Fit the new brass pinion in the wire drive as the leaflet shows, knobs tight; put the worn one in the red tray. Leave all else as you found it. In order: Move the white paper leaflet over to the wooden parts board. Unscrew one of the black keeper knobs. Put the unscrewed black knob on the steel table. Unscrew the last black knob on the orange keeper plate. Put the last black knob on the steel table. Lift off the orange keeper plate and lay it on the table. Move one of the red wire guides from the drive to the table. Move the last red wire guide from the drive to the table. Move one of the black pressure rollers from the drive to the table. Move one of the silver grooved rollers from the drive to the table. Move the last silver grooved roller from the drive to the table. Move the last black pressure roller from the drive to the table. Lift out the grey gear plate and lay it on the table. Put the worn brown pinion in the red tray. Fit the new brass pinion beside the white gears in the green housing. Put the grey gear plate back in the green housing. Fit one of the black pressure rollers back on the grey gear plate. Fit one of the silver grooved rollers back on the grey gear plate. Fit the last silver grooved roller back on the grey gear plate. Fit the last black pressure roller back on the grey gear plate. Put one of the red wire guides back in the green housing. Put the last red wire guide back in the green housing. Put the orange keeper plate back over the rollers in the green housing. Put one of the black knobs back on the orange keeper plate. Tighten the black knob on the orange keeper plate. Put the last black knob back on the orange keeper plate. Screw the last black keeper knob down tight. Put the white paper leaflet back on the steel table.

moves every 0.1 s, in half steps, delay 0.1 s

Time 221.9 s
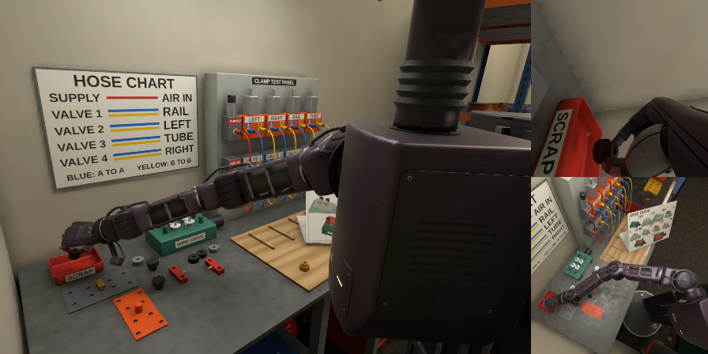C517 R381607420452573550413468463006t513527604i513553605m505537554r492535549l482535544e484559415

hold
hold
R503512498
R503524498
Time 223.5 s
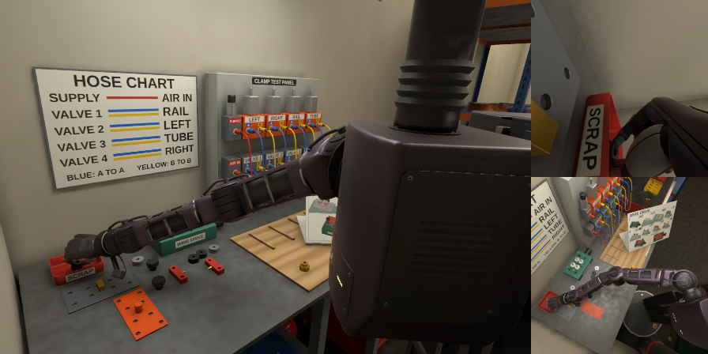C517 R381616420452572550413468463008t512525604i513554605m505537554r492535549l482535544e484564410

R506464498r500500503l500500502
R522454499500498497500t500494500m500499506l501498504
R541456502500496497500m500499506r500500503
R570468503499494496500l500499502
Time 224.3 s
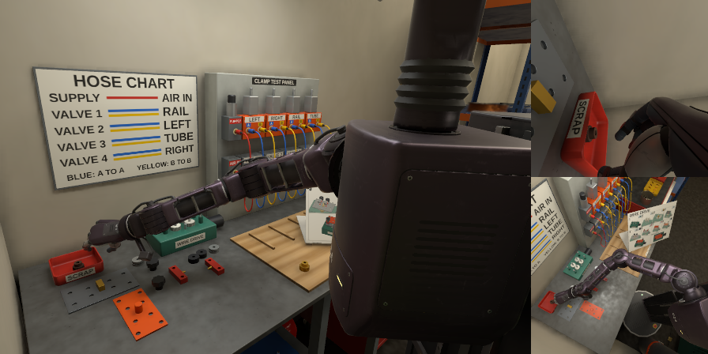C517 R396606421452574548414471459020t513516604i513563605m505536562r492535553l482533548e499556430

R625498504500488490500r500499501e591454555
R625500504499488488500
R624500505499486488500
R624498505499486488500
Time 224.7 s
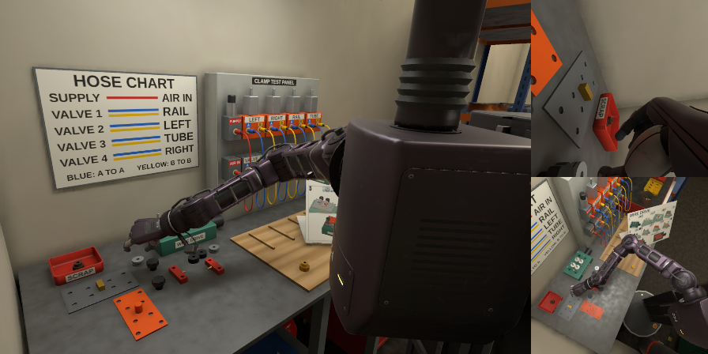C517 R423605423454577543416477451021t513516604i513563605m505536562r492534555l482533550e517547442

R622498504499486488500
R622498504499486488500
R624498505500486487500
R624498505500486487500
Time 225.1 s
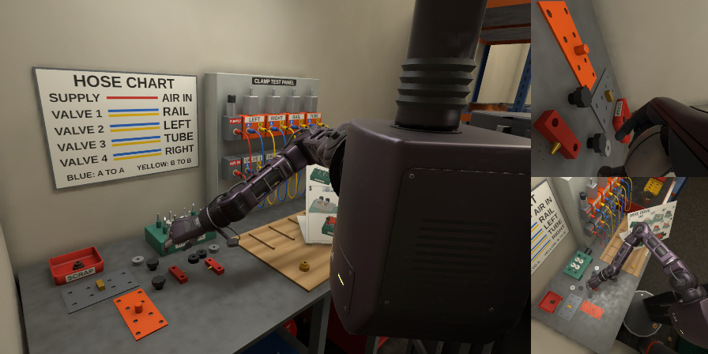C517 R447605424455581539419483444021t513516604i513563605m505536562r492534555l482533550e534536447

R624498505499486488500
R621500505498486487500e570432493
R621500505498484487500
R624498505499486488500
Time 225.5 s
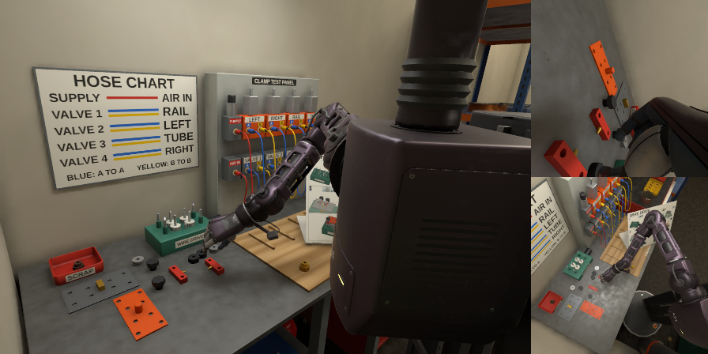C517 R469605425458584535423488437021t513516604i513563605m505536562r492534555l482533550e547521447

R622498507499486488500
R612500504499488488500e591474468
R602504504502490489500e555462474
R601504502502490489500
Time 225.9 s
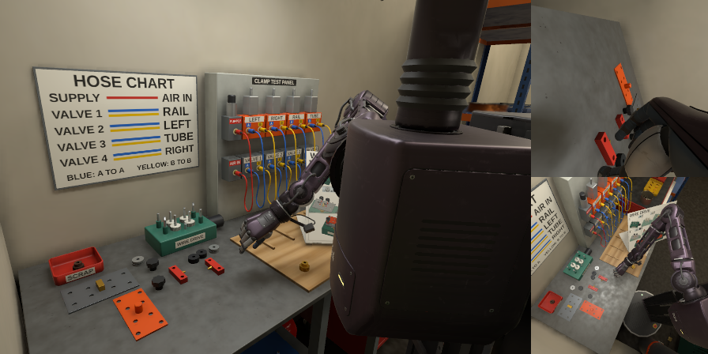C517 R495604427461587530429493430021t513516604i513563605m505536562r492534555l482533550e565513442

R607500503500490490500
R610500503498490491500
R604504502498490491500e485462494
R588512502500492493500e492488499
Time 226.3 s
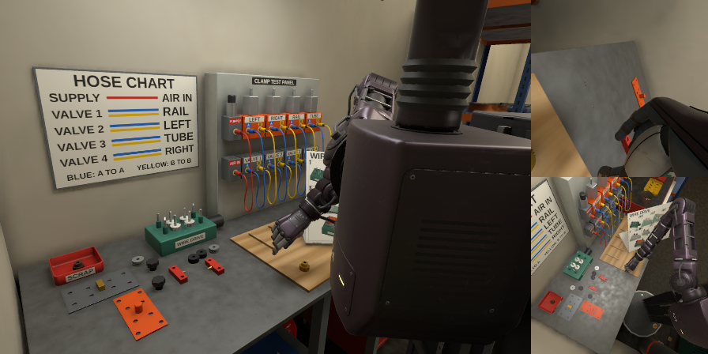C517 R514604427464589529433497426021t513516604i513563605m505536562r492534555l482533550e565502439

R564526502501494494500e495512506
R540534500499496496500
R517532500
R504520499
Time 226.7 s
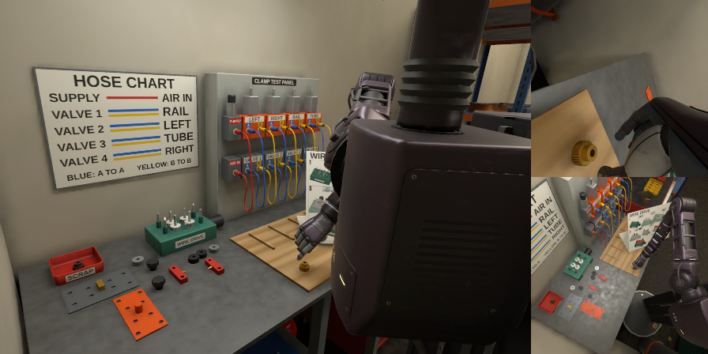C517 R531609428466590526437499422021t513516604i513563605m505536562r492534555l482533550e564502439

R499510498
R498502497502500499500
hold
hold
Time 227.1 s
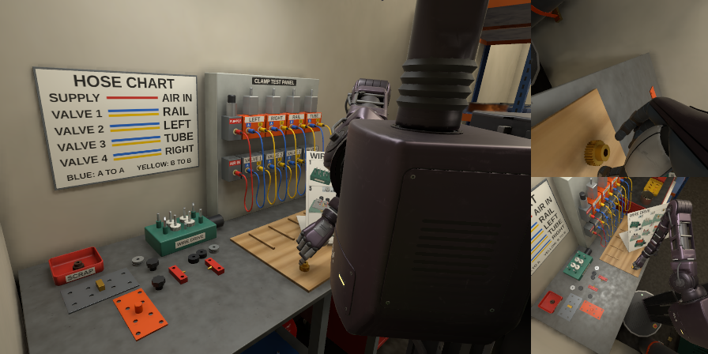C517 R531612428467591526437500422021t513516604i513563605m505536562r492534555l482533550e564505440

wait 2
R496500498
R496502498
R496502498
hold
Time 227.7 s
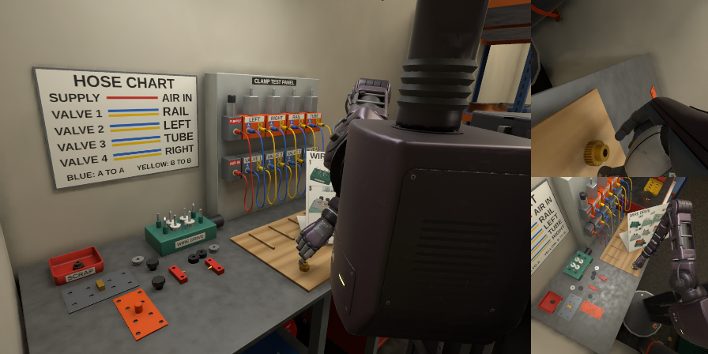C517 R531612428467591527437500422021t513516604i513563605m505536562r492534555l482533550e564505440

hold
R496506501492500489500t500510500i500490500
R493512500484500479500t500503500i500497500
R493516500487500482500t500507499i500493499m500500498r500500498l500500498
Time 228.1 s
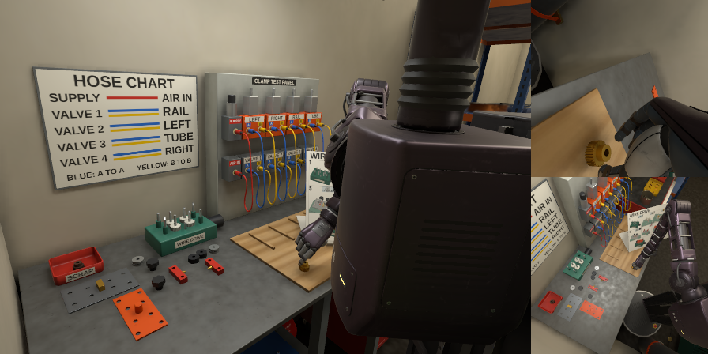C517 R531613428471593523437500422015t513520604i513559606m505536562r492534555l482533550e562505441

R494514499t500504500i500495500m500500501r500499500l501500500
R499508498t500503500i500496500m500500501r500500501
Rt500502501i500497501l500500501
Ri500499500
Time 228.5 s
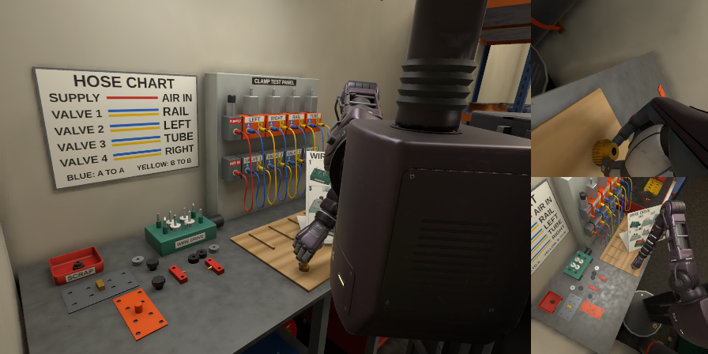C517 R530615428476595519437500422008t513524604i513554605m505536562r492534555l483533550e558507443

Rt500504499i500494499m500500499r500500499l500500499
Rm500500497r500500497l500500498
Rt501505499i501494499
Rm500500497l500500498
Rm500500498r500500498
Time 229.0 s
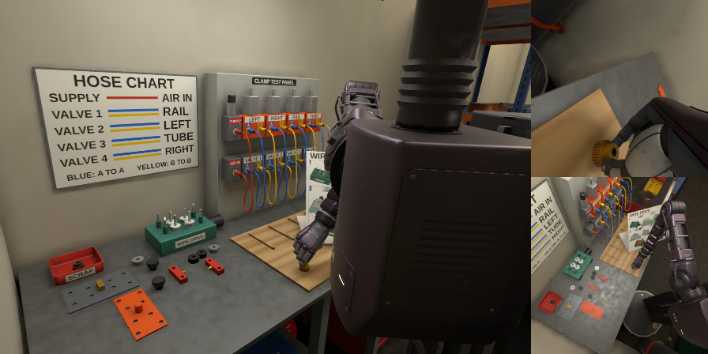C517 R530615428476595519437500422007t513525604i513552606m505536560r492534553l482533548e558507443

Rt500505499m500500498l500501498
R499498498
R499488498
R496472498500504500500t500504499
R483460500500518500500t500503499i500497499e521464482
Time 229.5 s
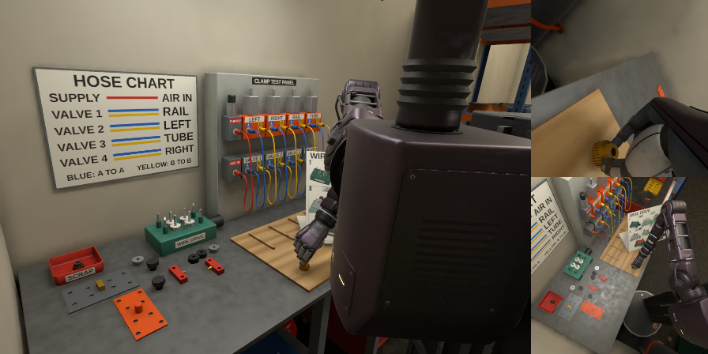C517 R530614428476595519437500422006t513525605i513552606m505536558r492534551l482534546e558506442

R467456502500532500500l501500501e535466477
R449466508501544502500t500502499i500498499m500500501r500500501
R437478512501552502500t500504499i500496499
R437488509500548500500t501506498i501494498e567532483
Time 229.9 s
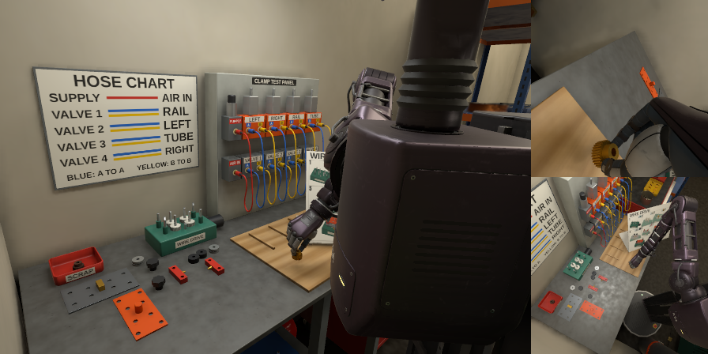C517 R523606430481595525421500439007t513524604i513552606m506536558r492534552l482534547e564500438

R450492503498538501500t501508498i501493498m500500498r500501498l500500499e523522498
R457494499498530501500i501492498r500500498l500500498
R460498503500530500500m500500497r500500498
R455498506500534500500r500501498l500500498
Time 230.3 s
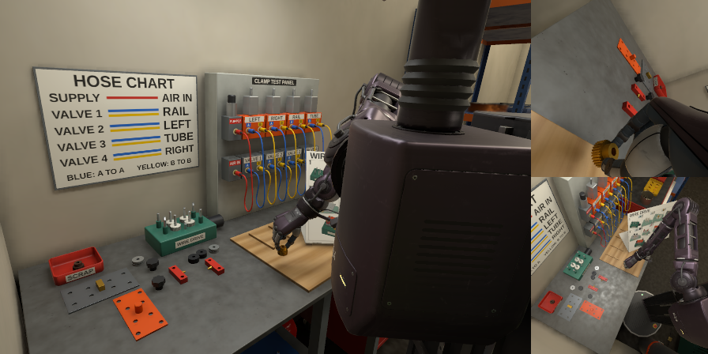C517 R514605432487595528408499461006t513525604i513551605m506536557r492534551l482534546e569503438

R440496510500546500500m500500498
R424494512500558500500
R414494514502566499500
R408494516502568499500
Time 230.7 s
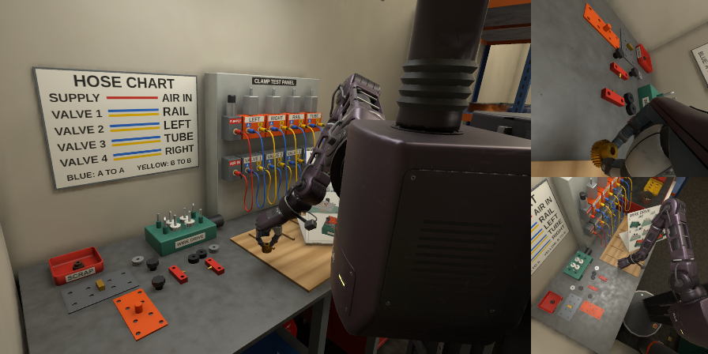C517 R502604434497595530400499493006t513525604i513550606m506537555r492535549l482534544e556504442

R400492517502566499500
R391488521501564502500t500506499i501494498m500501500l500501500
R386482528501562502500
R383472534501556502500i501495498
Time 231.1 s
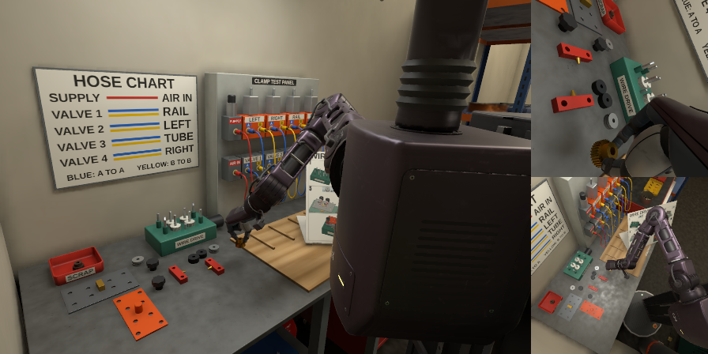C517 R483603438511595529407500537006t513525604i513550605m506537555r492535549l482534544e545517447

R385462540500548500500t500505499i501496499
R395456543501538502500m500500501r499500501l500499501
R419462538501526502500t500506498e445540493
R437468532501516502500t500505499e451510494
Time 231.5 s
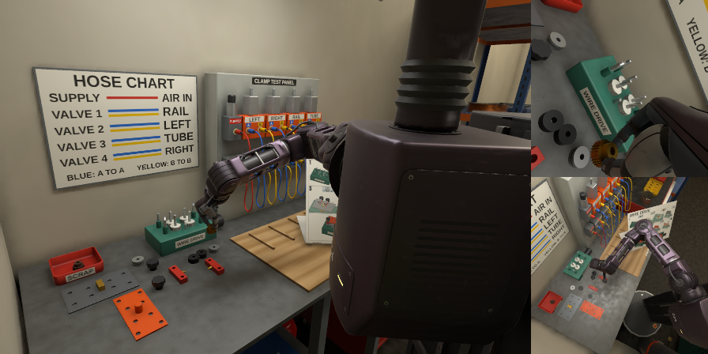C517 R462596446520595523422501563007t513525604i513551606m506537555r492535549l482534545e533534447

R445472531501512502500t500504499e454492495
R444476532503510500500i500496498m500499501r500499501e452492493
R437478539503510500500t501503499l501500501e447496489
R435486543501508502500i500496499m500500502
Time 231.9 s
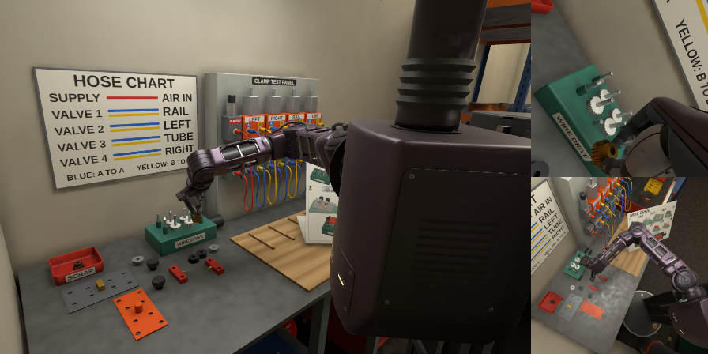C517 R451591452522595522428501569006t512525604i513551605m506537556r491535550l482534545e523535446

R444502539t501507498i501494498
R461518529501502502500i501493498m500500499r500500499l500500499
R481530514r500501498l500501499
R495534504t500507498m500500498
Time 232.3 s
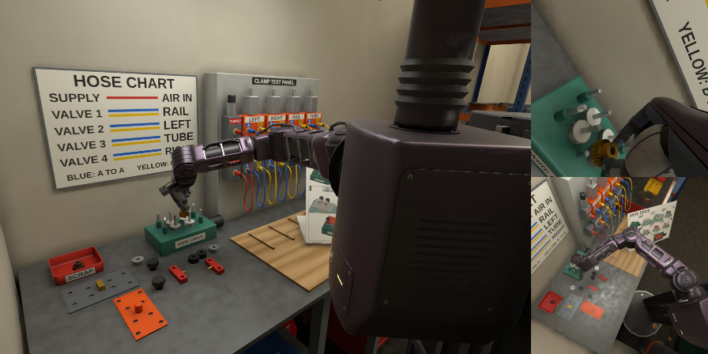C517 R440593460523595521430501572006t513525604i513550605m506537557r491535550l482534546e514536443

R502530499m500501498l500501499
R502520499r500500499
hold
R500504497
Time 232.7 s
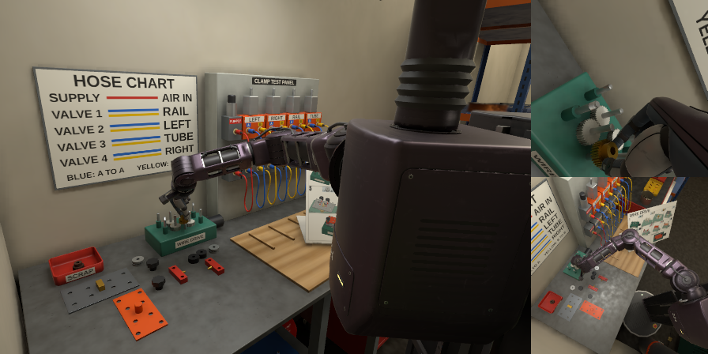C517 R440598460522595521430500572006t513525604i513550605m506538555r491535549l482535544e513539442

hold
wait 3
R503496498
hold
R503496498
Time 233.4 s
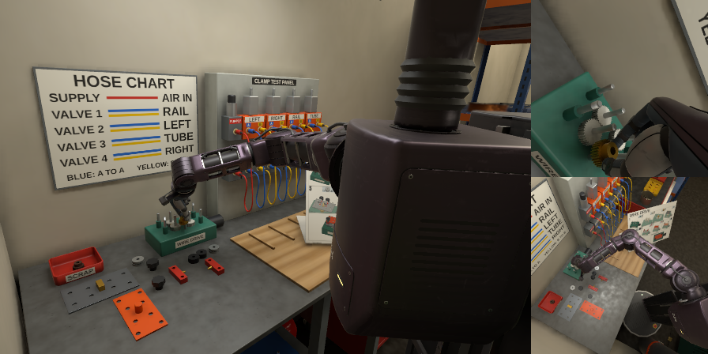C517 R440599460522595521430500572006t512525604i513550605m506538555r491535549l482535544e513539442

hold
hold
R502498499
R503498500498500504500
R506498501498500507500
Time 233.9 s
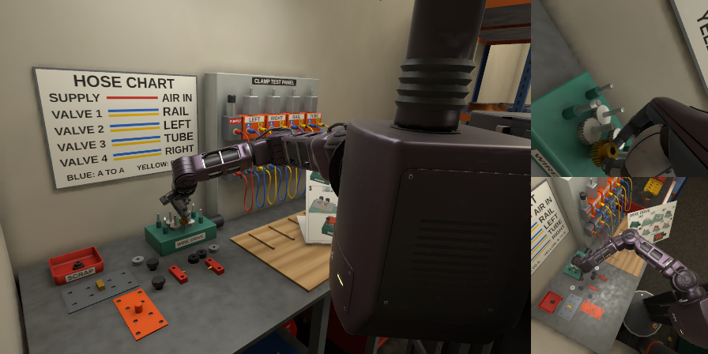C517 R440599460522595521430500572006t512525604i513550605m506538555r491535549l482535544e513539442

R507496502496500508500
R507498502498500507500
R504504502498500504500
R502508499
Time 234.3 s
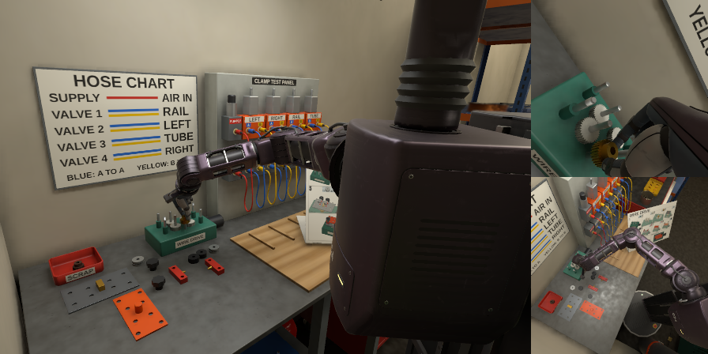C517 R441599461517597519430498572006t512525604i513550605m506538555r491535549l482535544e516538443

R500510497
R500510497
R502510499
R502510499
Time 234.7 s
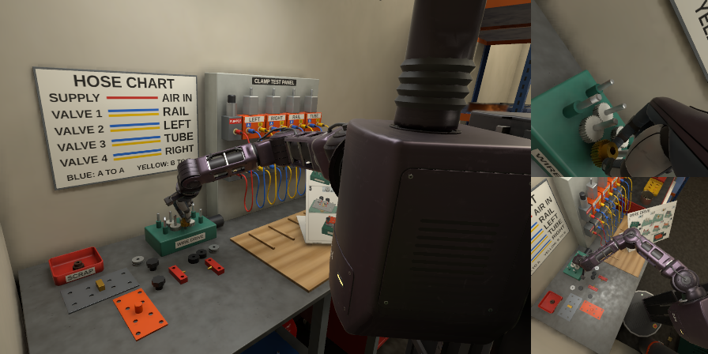C517 R441601461517597519430499572006t512525604i513550605m506538555r491535549l482535544e515539443

R500510497
R500510497
R500510497
R500510497
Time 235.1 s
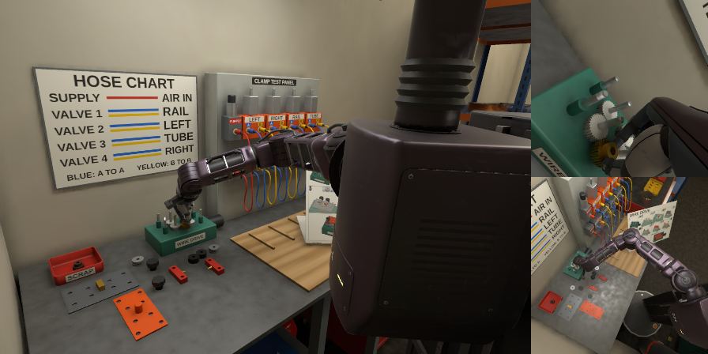C517 R441603461517597519430499572006t512525604i513550605m506538555r491535549l482535544e515540443

hold
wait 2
Rt501504499i501496499
R500498497500498500500t500501500i500499500
Rt500498500i500502500
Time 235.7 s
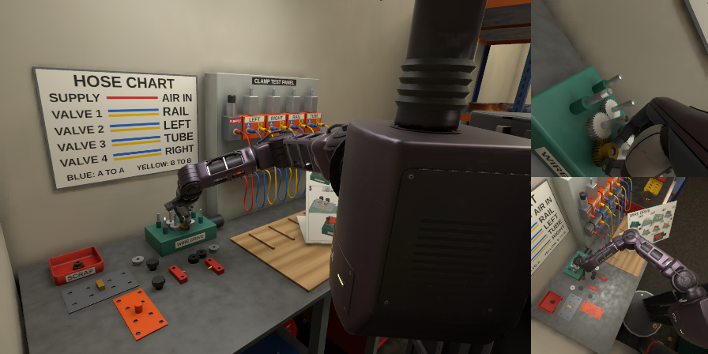C517 R441604461517597519430498572006t512525604i513551605m506538555r491535549l482535544e515540443

R500496497t500496500i500504500
R502484499t500496500i500504500
R502468499
R502454499i499504500m500499503r500499502l500500501
